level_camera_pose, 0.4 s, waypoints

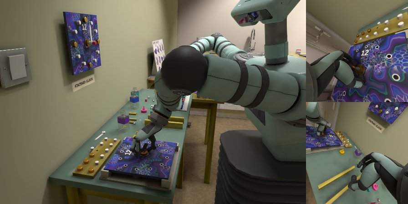R 69 292 909, 5 97 -25, -98 0 -20, 16, tips 13 19 90, 14 60 91, 5 36 62. L -34 400 598, 0 100 0, 82 0 57, 15, tips 13 -19 90, 14 -58 91, 5 -37 62. Base. Camera 430, 0 34 94, 100 1 0
R517573477505597475402500480016t500500500i500500500m500500500 L491600400500600500582500557015t500500500i500500500m500500500 B500500500

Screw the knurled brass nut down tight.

Rm500500499 L491600400500600499576500565017t500501500i500498501m500500501
